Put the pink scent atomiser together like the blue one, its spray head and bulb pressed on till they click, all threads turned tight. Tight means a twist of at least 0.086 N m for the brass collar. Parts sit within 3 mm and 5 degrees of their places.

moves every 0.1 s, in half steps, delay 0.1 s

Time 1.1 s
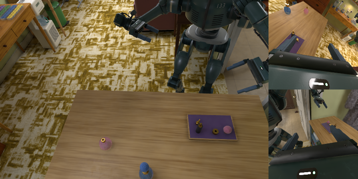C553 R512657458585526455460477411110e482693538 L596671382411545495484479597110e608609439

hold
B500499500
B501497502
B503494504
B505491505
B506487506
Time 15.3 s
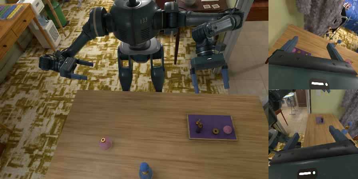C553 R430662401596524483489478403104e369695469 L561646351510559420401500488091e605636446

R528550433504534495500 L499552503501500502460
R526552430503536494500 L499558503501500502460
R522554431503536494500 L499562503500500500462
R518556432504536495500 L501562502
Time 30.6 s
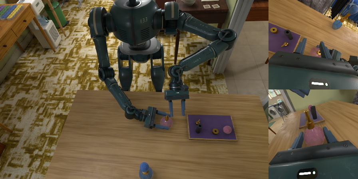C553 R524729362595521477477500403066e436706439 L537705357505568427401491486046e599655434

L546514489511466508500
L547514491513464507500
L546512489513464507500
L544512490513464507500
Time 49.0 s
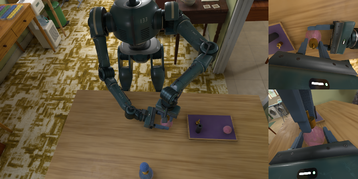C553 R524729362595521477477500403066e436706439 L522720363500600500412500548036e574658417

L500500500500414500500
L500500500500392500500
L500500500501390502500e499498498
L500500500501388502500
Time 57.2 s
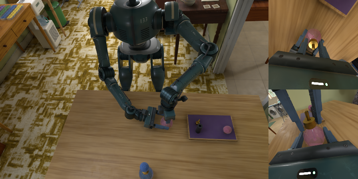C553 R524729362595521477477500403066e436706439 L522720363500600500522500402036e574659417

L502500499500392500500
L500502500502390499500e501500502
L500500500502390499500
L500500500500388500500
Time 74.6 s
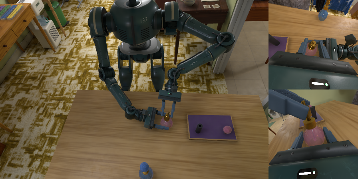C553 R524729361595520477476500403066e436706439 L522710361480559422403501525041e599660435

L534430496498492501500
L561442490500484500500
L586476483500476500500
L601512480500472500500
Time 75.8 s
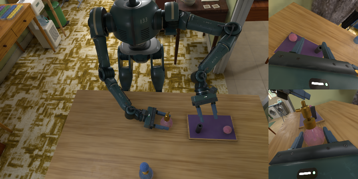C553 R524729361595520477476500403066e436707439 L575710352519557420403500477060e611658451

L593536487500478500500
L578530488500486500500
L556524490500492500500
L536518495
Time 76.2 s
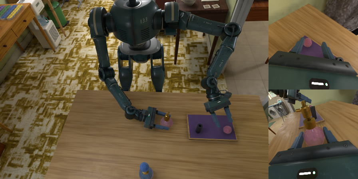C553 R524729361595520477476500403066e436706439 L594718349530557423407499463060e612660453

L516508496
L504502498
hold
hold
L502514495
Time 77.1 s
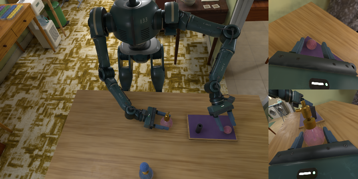C553 R524729361595520477476500403066e436707439 L597724347530557423407499463060e610662451

L504528491
L500516496
hold
L500500500
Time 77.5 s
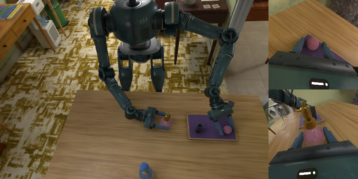C553 R524729361595520477476500403066e436706439 L598730345530557423407499463060e609665448

L500500500500500500460
L500500500500500500460
L500500500500500500460
L500500500500500500460
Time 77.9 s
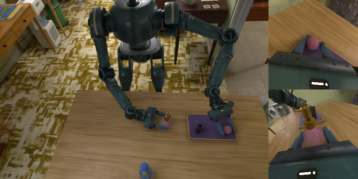C553 R524729361595520477476500403066e436707439 L598730345530556423407499463041e609665449

L500500500500500500461
hold
L500496500
L499476498e502482499
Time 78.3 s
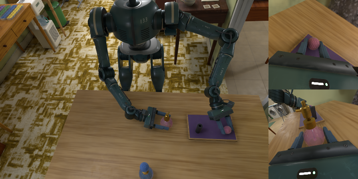C553 R524729361595520477476500403066e436707439 L598730345530557423407499463037e609665449

L496450500e507476510
L481426503500504500500e512470514
L463418506500510500500
L432426509500518500500
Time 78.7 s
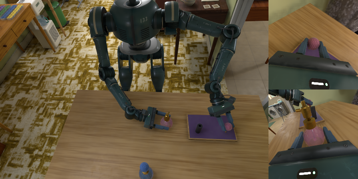C553 R524729361595520477476500403066e436707439 L594716346528556422406499466037e611659451

L407444513500524500500
L393464516499528498500
L388472515500528500500
L388478515500530500500
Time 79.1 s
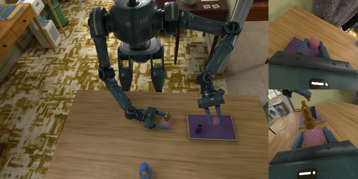C553 R524729361595520477476500403066e436706439 L573707349513556418401500484037e611657451

L389478516500530500500
L387476517500530500500
L385476518500528500500e480488467
L387478517500528500500
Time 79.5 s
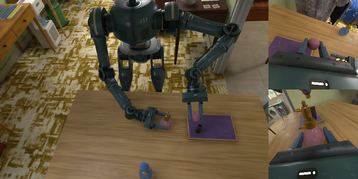C553 R524729361595520477476500403066e436706439 L549702353496556417400500505037e608656445

L387480517500528500500
L394484518500526500500
L403490518500520500500
L427500512498512501500
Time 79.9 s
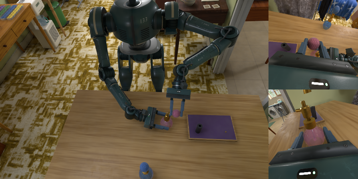C553 R524729361595520477476500403066e436706439 L527699356482556419403500523037e601655437

L450506509499506503500
R500502500501500502500 L475506504
hold
hold
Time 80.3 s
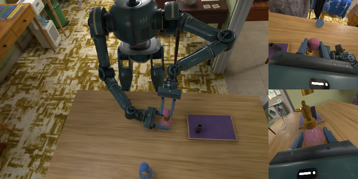C553 R524729361595520477476500403066e436706439 L520699358479556420403499525037e598656434

L502500499
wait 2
L501500502
L504500507
L506500511
L507500510
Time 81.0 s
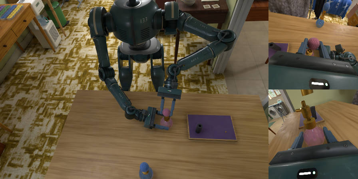C553 R524729361595520477476500403066e436706439 L520699358479556420403499525037e599656434

L505500509
L505500509
L504504507
L504510503
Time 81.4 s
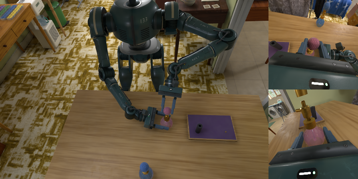C553 R524729361595520477476500403066e436706439 L521699360479556420403499525037e600656436

L500512500
L499512498
L500512500
L502512499502500499500
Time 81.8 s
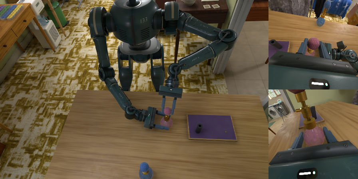C553 R524729361595520477476500403066e436706439 L522701360479555419403499525037e600657436

L502508499
hold
hold
L500502500
L500508500
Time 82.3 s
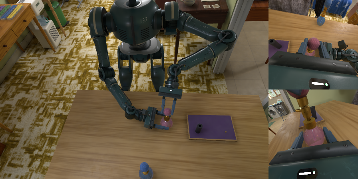C553 R524729361595521477476500403066e436706439 L522703360479556420403499525037e600658436

L502512499
L503516501
L503520501
L503524501
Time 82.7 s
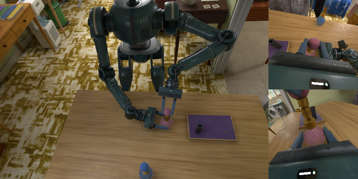C553 R524729361595520477476500403066e436706439 L521703360478555419403499526037e600658436

L503530501
L502534499
L504540498
L504544500
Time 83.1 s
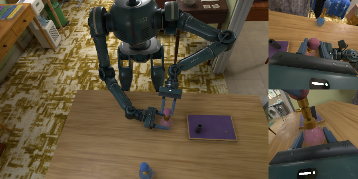C553 R524729361595520477476500403066e437706439 L521703361478554418403500525037e600659436

R501502497500500500500 L501502497502500499500
hold
hold
hold
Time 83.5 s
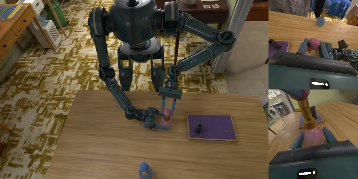C553 R524729361595520477476500403066e436706439 L521703360478554418403500526037e600659436

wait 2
L500496500
L500490500
hold
L500490500498500501500
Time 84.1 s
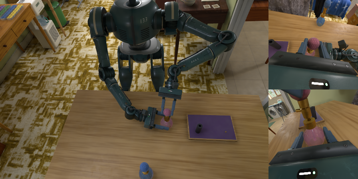C553 R524729361595520477476500403066e436706439 L521703360479554419403500525037e600659436

hold
hold
hold
L500496500
R498506501501500502512 L500500500498500501511
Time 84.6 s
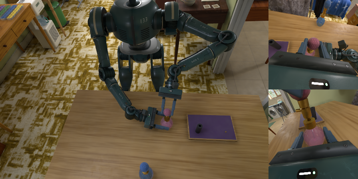C553 R524728361595520477476500403066e437706439 L521703360478554419403500525037e600659436

hold
hold
hold
R497498499500500500518 L500502504502500499514
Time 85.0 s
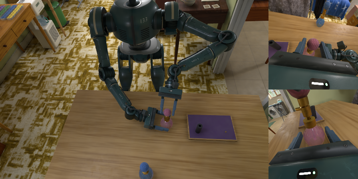C553 R524729361595521477476500403078e437706439 L521702360478553418403499525048e600659436

R480496504 L501488511
R457492509 L507468517500500500500
R435486514 L517444518
R422476519 L525430514
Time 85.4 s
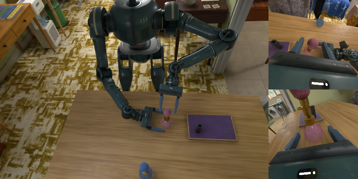C553 R518728362595521477476500403096e432708440 L522698362478554418403499526062e601657437

R420468520 L538428495
R426462519 L550432475
R446466513 L555440466
R464476508 L551446468
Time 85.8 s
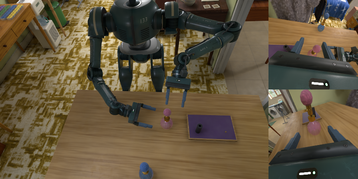C553 R502721366595521477476500403096e415710445 L531683360478554419403499525062e606651444

R482490505 L538460477
L526474484
R500500500 L511486492
hold
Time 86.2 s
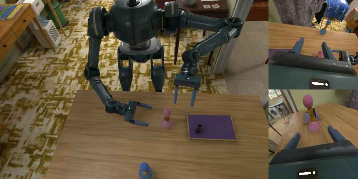C553 R498719367595521477476500403096e411710446 L538675356478554419403499525062e609648448

L500500500
hold
hold
hold
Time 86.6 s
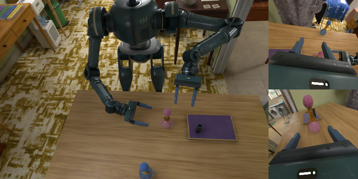C553 R498719367595521477476500403096e411710446 L538675356478554419403499525062e609648448

hold
hold
hold
hold
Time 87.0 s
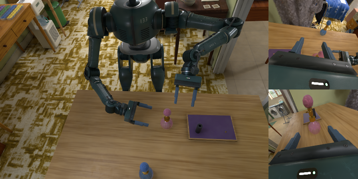C553 R498719367595521477476500403096e411710446 L538675356478554419403499525062e609648448

done
